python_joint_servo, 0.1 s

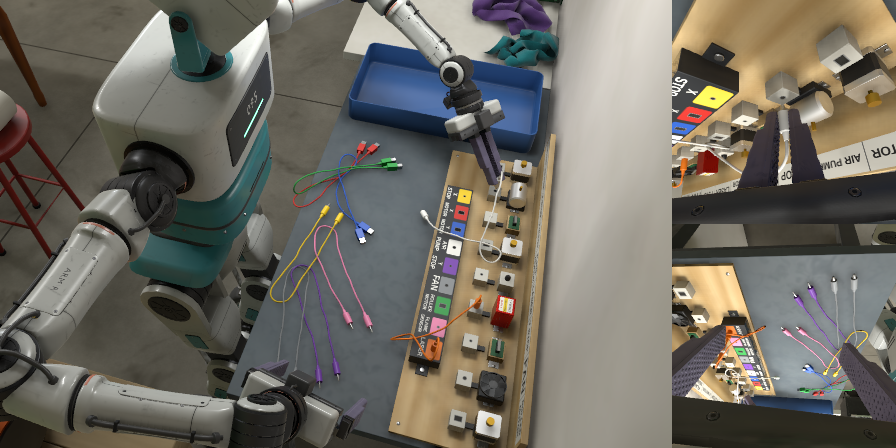R joints 28 100 -32 104 132 -73 -76, 373 -378 211, 12 56 -82, -98 21 0, 128. L joints 82 60 -105 87 108 -25 -28, 610 263 72, 53 -46 -71, 66 75 0, 11. Torso joints 398. Base. Camera 484 -726 1124, -15 58 -80, 97 26 1
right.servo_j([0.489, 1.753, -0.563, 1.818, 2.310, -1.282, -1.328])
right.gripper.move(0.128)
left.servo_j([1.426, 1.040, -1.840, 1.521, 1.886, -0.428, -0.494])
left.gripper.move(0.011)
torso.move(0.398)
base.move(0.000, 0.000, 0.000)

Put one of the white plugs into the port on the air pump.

left.servo_j([1.420, 1.040, -1.837, 1.518, 1.889, -0.427, -0.500])
left.gripper.move(0.000)
